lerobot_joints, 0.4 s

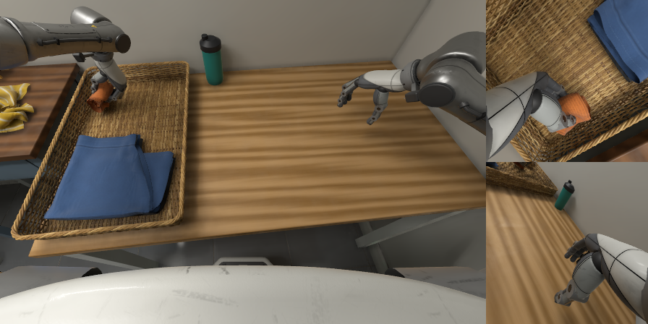R joints 24 70 -21 127 68 -66 15, 567 -325 924, 0 0 -100, 81 58 0, 77, tips 11 4 134, 25 97 136, 6 98 135, -11 98 131. L joints 80 54 -99 64 93 -73 -58, 715 500 854, -7 77 -63, -5 63 78, 18, tips 15 -31 135, 25 -65 136, 7 -65 135, -11 -61 131. Torso joints 677. Base. Head 0 58. Camera 125 0 1360, 52 0 -85, 0 -100 0
{"right_j1.pos": 24.0, "right_j2.pos": 70.2, "right_j3.pos": -21.2, "right_j4.pos": 126.7, "right_j5.pos": 68.4, "right_j6.pos": -66.1, "right_j7.pos": 15.1, "right_grip.pos": 75, "right_thumb_x.pos": 11.0, "right_thumb_y.pos": 4.0, "right_thumb_z.pos": 133.8, "right_index_x.pos": 24.9, "right_index_y.pos": 97.4, "right_index_z.pos": 135.6, "right_middle_x.pos": 6.3, "right_middle_y.pos": 97.9, "right_middle_z.pos": 135.0, "right_ring_x.pos": -11.4, "right_ring_y.pos": 98.3, "right_ring_z.pos": 131.2, "left_j1.pos": 80.4, "left_j2.pos": 53.6, "left_j3.pos": -99.2, "left_j4.pos": 64.2, "left_j5.pos": 93.1, "left_j6.pos": -72.7, "left_j7.pos": -57.6, "left_grip.pos": 17, "left_thumb_x.pos": 15.3, "left_thumb_y.pos": -31.2, "left_thumb_z.pos": 134.7, "left_index_x.pos": 25.1, "left_index_y.pos": -65.5, "left_index_z.pos": 135.7, "left_middle_x.pos": 7.0, "left_middle_y.pos": -65.1, "left_middle_z.pos": 134.9, "left_ring_x.pos": -11.4, "left_ring_y.pos": -60.5, "left_ring_z.pos": 131.3, "t1.pos": 676.7, "forward.pos": 0.0, "left.pos": 0.0, "turn_left.pos": 0.0, "pan.pos": 0.1, "tilt.pos": 58.1}

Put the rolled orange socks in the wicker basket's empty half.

{"right_j1.pos": 24.0, "right_j2.pos": 70.2, "right_j3.pos": -21.2, "right_j4.pos": 126.7, "right_j5.pos": 68.4, "right_j6.pos": -66.1, "right_j7.pos": 15.1, "right_grip.pos": 75, "right_thumb_x.pos": 10.9, "right_thumb_y.pos": 4.8, "right_thumb_z.pos": 133.8, "right_index_x.pos": 24.9, "right_index_y.pos": 97.5, "right_index_z.pos": 135.6, "right_middle_x.pos": 6.1, "right_middle_y.pos": 97.1, "right_middle_z.pos": 135.4, "right_ring_x.pos": -11.3, "right_ring_y.pos": 98.4, "right_ring_z.pos": 131.1, "left_j1.pos": 80.1, "left_j2.pos": 53.6, "left_j3.pos": -99.2, "left_j4.pos": 64.5, "left_j5.pos": 92.8, "left_j6.pos": -72.4, "left_j7.pos": -57.3, "left_grip.pos": 3, "left_thumb_x.pos": 15.6, "left_thumb_y.pos": -35.8, "left_thumb_z.pos": 134.0, "left_index_x.pos": 24.7, "left_index_y.pos": -63.3, "left_index_z.pos": 134.7, "left_middle_x.pos": 6.8, "left_middle_y.pos": -64.3, "left_middle_z.pos": 135.0, "left_ring_x.pos": -11.3, "left_ring_y.pos": -59.7, "left_ring_z.pos": 131.0, "t1.pos": 676.7, "forward.pos": 0.0, "left.pos": 0.1, "turn_left.pos": 0.0, "pan.pos": 0.1, "tilt.pos": 58.0}
